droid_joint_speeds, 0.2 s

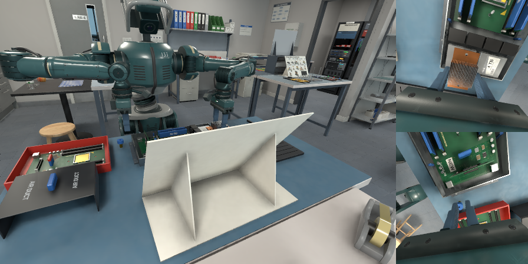R joints 96 50 -94 126 -87 88 -6, 354 -165 98, 0 0 -100, 99 -12 0, 17. L joints 92 51 -92 110 -89 89 -31, 434 208 88, 0 -1 -100, -100 0 0, 56. Torso joints 400. Base. Camera 1068 -214 419, -80 40 -44, 43 90 5

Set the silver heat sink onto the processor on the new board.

[-0.05, 0.13, -0.02, 0.10, -0.07, -0.02, -0.76, 0.85, 0.11, -0.58, -0.06, 0.07, 0.09, -0.04, 0.64, 0.57, 0.004, 0.000, 0.000, 0.00]
